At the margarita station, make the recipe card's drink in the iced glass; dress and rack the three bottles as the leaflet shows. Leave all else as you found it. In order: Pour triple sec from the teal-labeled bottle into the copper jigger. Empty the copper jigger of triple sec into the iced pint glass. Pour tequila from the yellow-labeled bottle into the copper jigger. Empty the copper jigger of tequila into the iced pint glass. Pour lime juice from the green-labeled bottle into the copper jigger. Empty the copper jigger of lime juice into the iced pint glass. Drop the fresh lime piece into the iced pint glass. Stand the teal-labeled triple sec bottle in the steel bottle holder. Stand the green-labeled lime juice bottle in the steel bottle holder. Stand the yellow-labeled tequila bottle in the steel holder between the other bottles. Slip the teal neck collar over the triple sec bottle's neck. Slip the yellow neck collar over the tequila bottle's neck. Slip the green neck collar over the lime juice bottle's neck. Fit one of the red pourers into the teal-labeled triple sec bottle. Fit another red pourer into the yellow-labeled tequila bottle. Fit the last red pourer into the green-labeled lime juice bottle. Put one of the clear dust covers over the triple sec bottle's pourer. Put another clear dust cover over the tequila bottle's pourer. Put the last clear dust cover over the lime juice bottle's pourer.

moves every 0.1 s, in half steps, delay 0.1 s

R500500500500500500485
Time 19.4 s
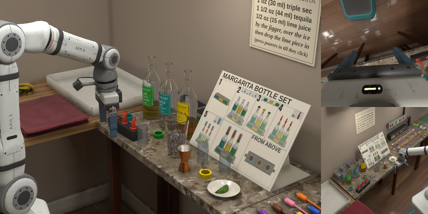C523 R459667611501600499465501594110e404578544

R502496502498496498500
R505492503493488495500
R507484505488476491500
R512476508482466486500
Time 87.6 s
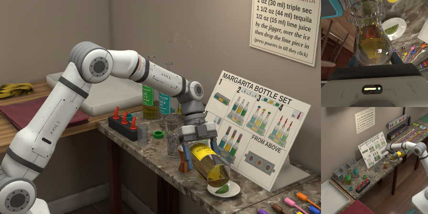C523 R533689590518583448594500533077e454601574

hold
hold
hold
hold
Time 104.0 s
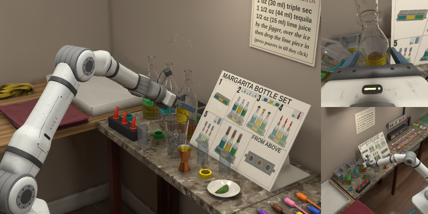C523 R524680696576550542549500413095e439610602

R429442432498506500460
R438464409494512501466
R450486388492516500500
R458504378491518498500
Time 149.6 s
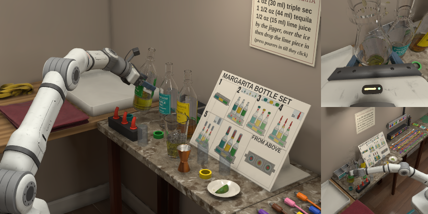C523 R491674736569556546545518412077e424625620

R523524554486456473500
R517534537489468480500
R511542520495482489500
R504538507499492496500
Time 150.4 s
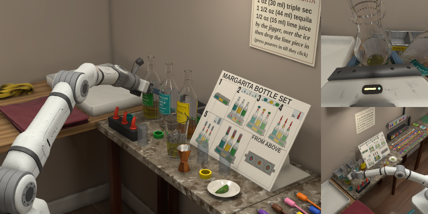C523 R495686746562549560570500428077e429637625

hold
hold
R500500500500500500518
hold
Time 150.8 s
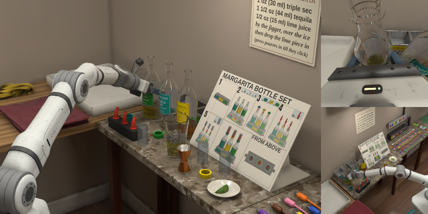C523 R495686746562550560570500428077e429637625

hold
hold
hold
hold
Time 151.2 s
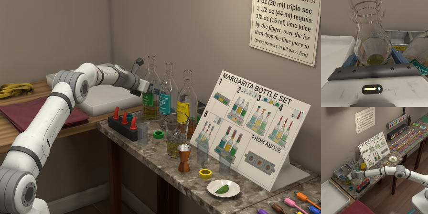C523 R495686746562550560570500428095e430637625

hold
hold
hold
hold
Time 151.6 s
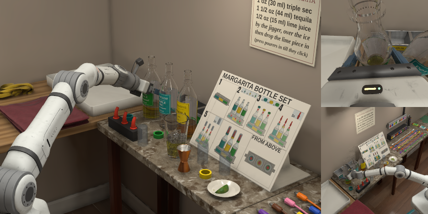C523 R495686746562550560570500428095e430637625

R502500500
hold
hold
R500500500
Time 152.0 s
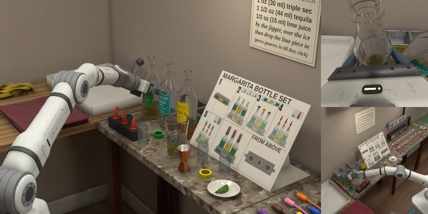C523 R496686746562550560570500428095e430637625

hold
hold
R490488492
R479474480
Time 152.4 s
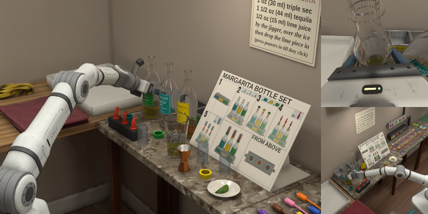C523 R496686746562550560570500428095e430637625

R461452464
R449438448498500500460
R452440423499502504460
R465456399499508506460
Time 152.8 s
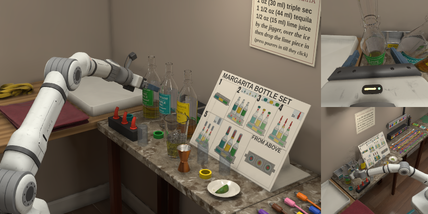C523 R487676738562550560570500428095e425624619

R490488381498514511460
R510516373497518513500
R521534368497524515500
R520538364499528515500
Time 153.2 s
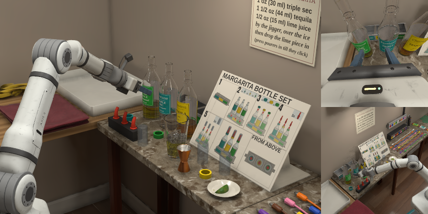C523 R486675714564555554562504422059e422606605

R516538363501532514500
R516538363503534514500
R525536365503532512500
R533536367502530508500
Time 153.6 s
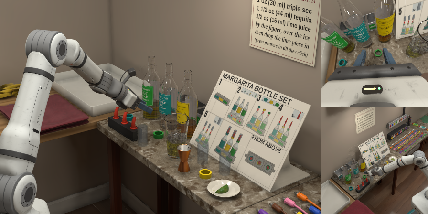C523 R489682687569560541544511411051e421596593

R540534368499524506500
R542532369497518505500
R542530367492516500500
R540530368489514496500
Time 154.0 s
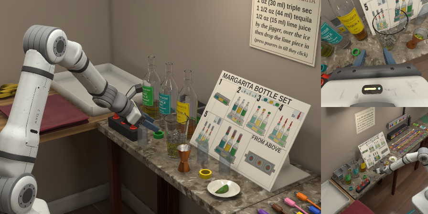C523 R497689660572563531530512405051e423591583

R539528374486520491500
R540524380487528489500
R532518407489528488500
R524512433492522492500
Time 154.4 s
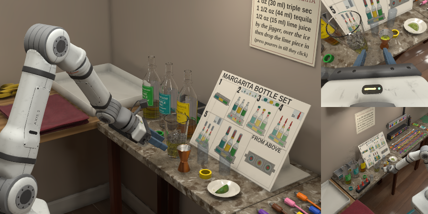C523 R504694635579560514516503401051e425589577

R512506464495514495500
hold
R500500500500502498500
hold
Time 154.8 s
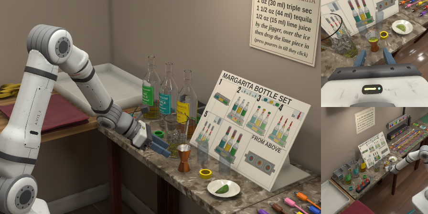C523 R507695629581558506508500400051e427589578

R500500500
hold
R511508502
R523520503
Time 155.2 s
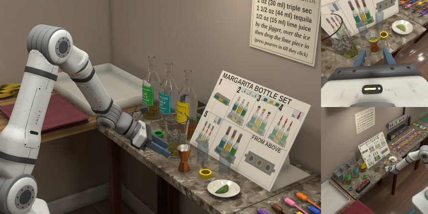C523 R507695629582557506508500400051e427589578

R538532506
R548538505
R553540506
R554540504
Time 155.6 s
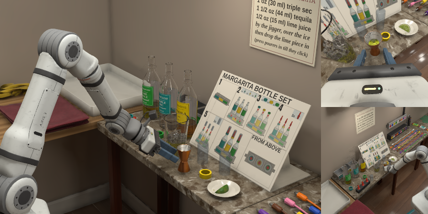C523 R515702630582557506507500400051e433593582

R546532502
R535524502
R521514501
hold
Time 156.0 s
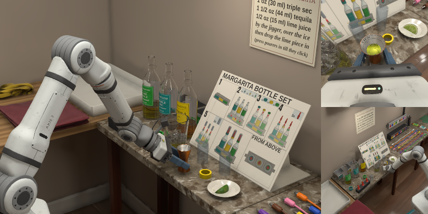C523 R524708631582557506507500400051e440599586

hold
R498498500500500500497
R500500500500500500496
R500500500
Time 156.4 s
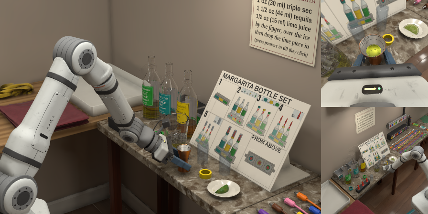C523 R524709631582557506508500400050e441600586

R500500500500500500497
hold
R500498500500500500497
hold
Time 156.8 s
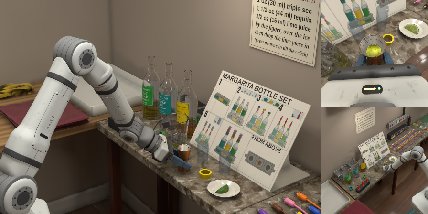C523 R524709631582557506508500400041e441600587

R500500500500500500497
hold
R500500500500500500497
hold
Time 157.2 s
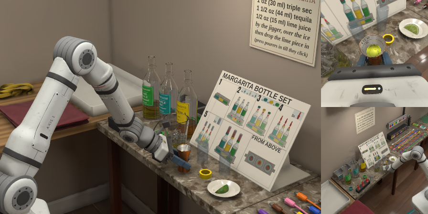C523 R524709631582557506508500400035e441600587

R500498500500500500497
hold
R498500500500500500497
hold
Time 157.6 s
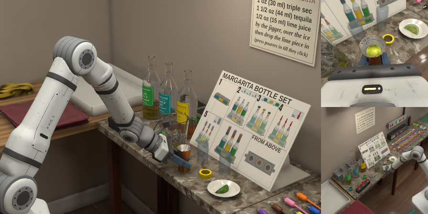C523 R524708631582557506508500400031e441600586

hold
hold
hold
R500488500
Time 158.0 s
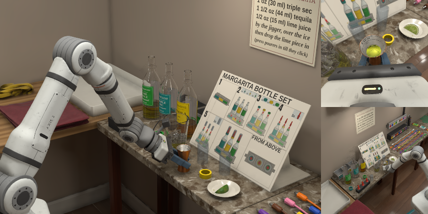C523 R524708631582557506508500400031e441600587

R500472500
R499444496500504500500
R497426495500508500500
R498412500500510500500
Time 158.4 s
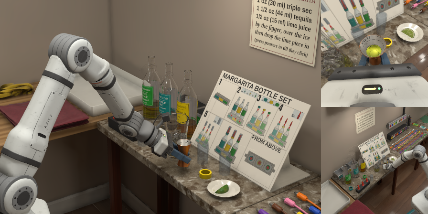C523 R524701630582557505506500400031e439597584

R502408508500510500500
R513404522500510500500
R524400535500512500500
R529408545500516500500
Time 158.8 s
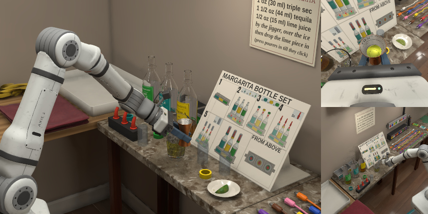C523 R525682633582557499498500400031e432591578

R523424548500518500500
R510446555500518500500
R494464565500518498500
R471484578500514498500
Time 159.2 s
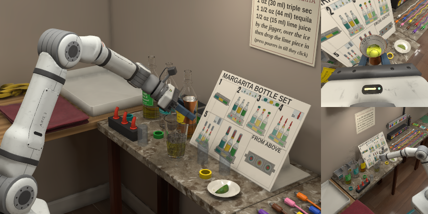C523 R529668643581558489486500401031e432593582

R455496584500508500500
R452502577
R457506563
R469506546
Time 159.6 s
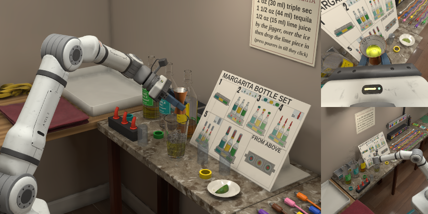C523 R521667659580558484481500402031e432600593

R480504529
R491500514
hold
hold
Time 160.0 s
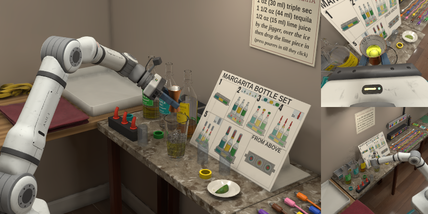C523 R517668665580557484481500402031e430602597

hold
R500500502506500499500
R501500506514500497500
R503498512523500495500
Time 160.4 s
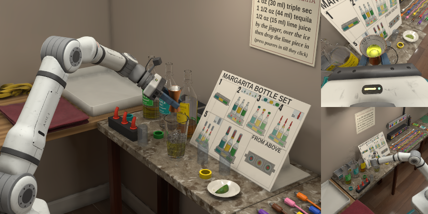C523 R517668665581557486481503402031e430602597

R504498516531500493500
R502498518538500494500
R502496516538500494500
R502496516538500494500
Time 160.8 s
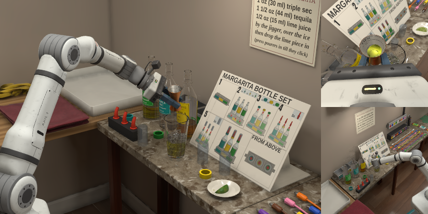C523 R518668668583556499481525405031e430600594

R504498516539500491500
R503502514539500491500
R503506512539500491500
R503508512539500493500
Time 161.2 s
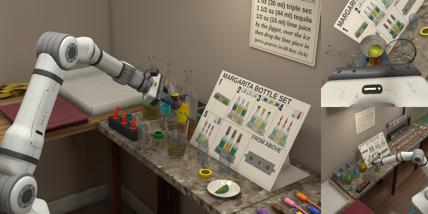C523 R518668671586549513484551415031e429598591

R502508510539500493500
R502504508538500494500
R502500508538500494500
R503496505539502491500
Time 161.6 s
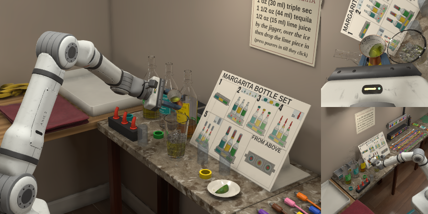C523 R519669673588540526487572432031e429597590

R503492503539502491500
R500490502539500493500
R500488502539500493500
R500486500539500493500
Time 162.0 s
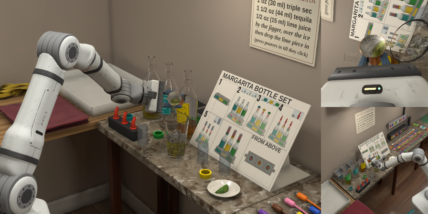C523 R519668674590527535491589455031e430597590

R500484500541500493500
R499478496545500492500
R499476494547502489500
R499478494543500490500
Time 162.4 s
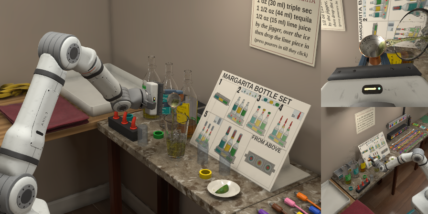C523 R519664674591510540496599483031e430597590

R499480494538500494500
R500482492530500495500
R499488494520502496500
hold
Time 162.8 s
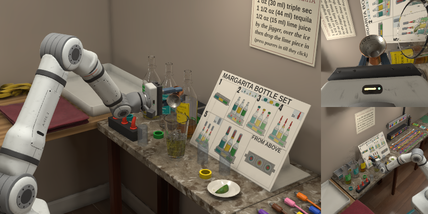C523 R519660673591496541501600508030e431599591

R500498500504500499500
hold
hold
hold
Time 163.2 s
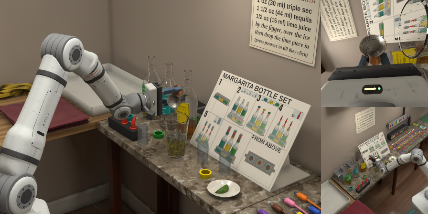C523 R519660673591494541502599511030e432599592

hold
hold
R500502502490500502500
R500506502480500502500
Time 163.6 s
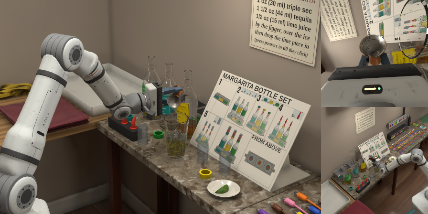C523 R519660673591495541501599510030e432599592

R499510506466500506500
R500516508455500508500
R500516508447500512500
R499516504443500513500
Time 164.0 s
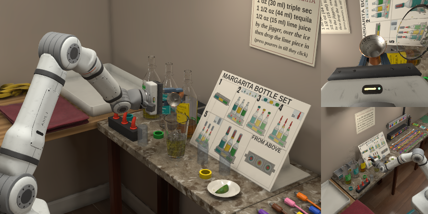C523 R519663674591509540497599484030e431598590

R498512500441498511500
R499510496441498511500
R504506481443498509500
R510502461444500507500
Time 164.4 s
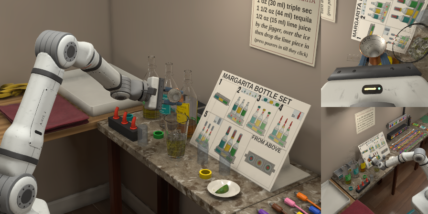C523 R519665673590531532490584446031e429596589

R521496421449500499500
R530494389452498495500
R533500367451496493500
R528514369448494495500
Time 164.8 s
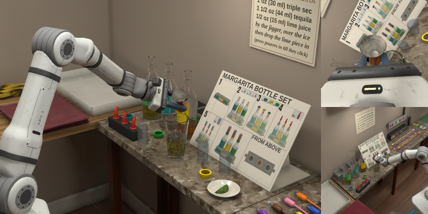C523 R524665656590540519491560420031e428592582

R516546388449492499500
R508576410452490505500
R498608439455486510500
R493624461458482516500
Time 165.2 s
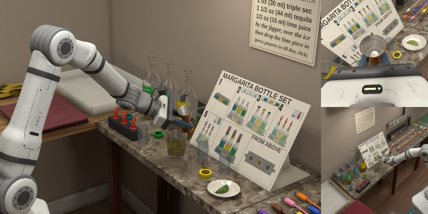C523 R527676635589545510497528404031e430589575

R489624478461482517500
R487612489464484514500
R491588496477490509500
R496566499489496505500
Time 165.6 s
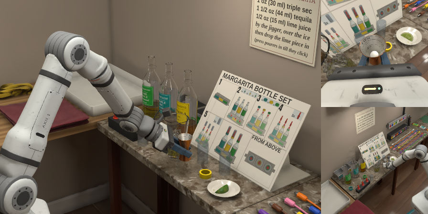C523 R525700631582556507507502400031e437595581

R500544498
R498530500
hold
R500504500
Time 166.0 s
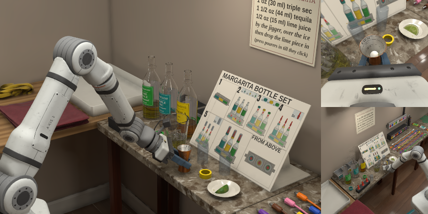C523 R525708631582558506508500400031e441600586

hold
hold
hold
R500500500500500500500
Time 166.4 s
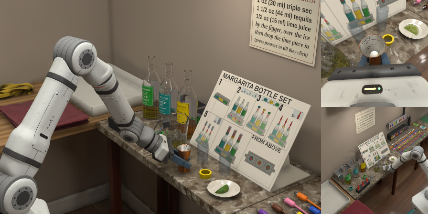C523 R524708631582557506508500400031e441600587

hold
hold
hold
R500500500500500500520
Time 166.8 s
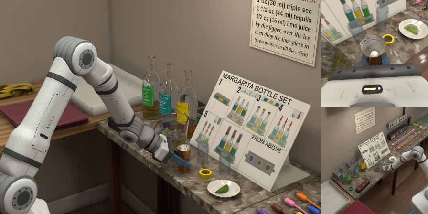C523 R524708631582557506508500400030e441600587

hold
hold
hold
hold
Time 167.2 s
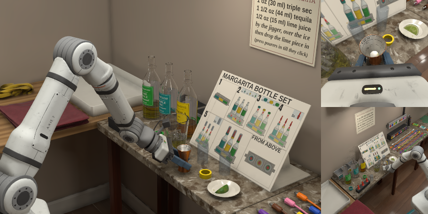C523 R524709631582557506508499400047e441600587

hold
hold
hold
hold
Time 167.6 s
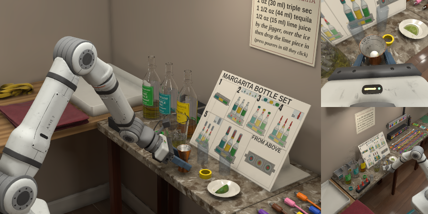C523 R524709631582557506508499400050e441600587

hold
hold
R485490499
R467478497
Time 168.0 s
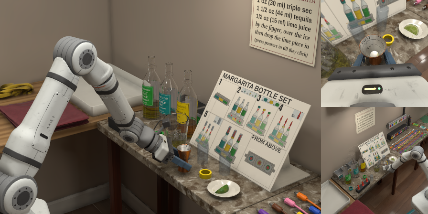C523 R524708631582557506508499400050e441600587

R441458495
R430442489502504502509
R445428474505512503500
R475422454508522506500
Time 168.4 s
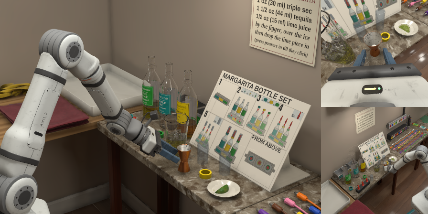C523 R513699629582557505506501400055e433594582

R510436436507536515500
R533456429505546523500
R551482437505548532500
R565500444508546535500
